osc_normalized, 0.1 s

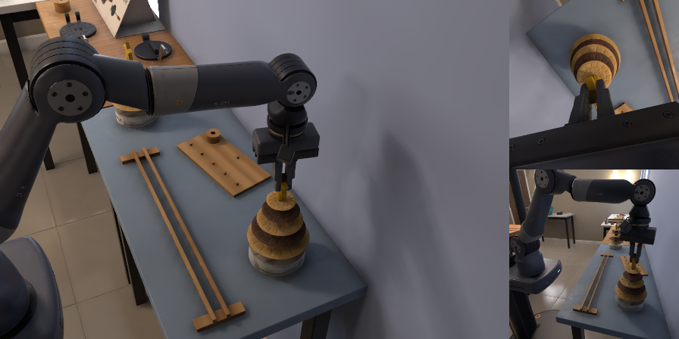R 619 -80 1092, 1 0 -100, -98 22 -1, 10. Base. Camera 240 -704 1745, 35 68 -65, 90 -43 3

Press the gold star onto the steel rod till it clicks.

[0.001, -0.001, 0.012, 0.000, 0.000, 0.000, 0.35, 0.000, 0.000, 0.000]
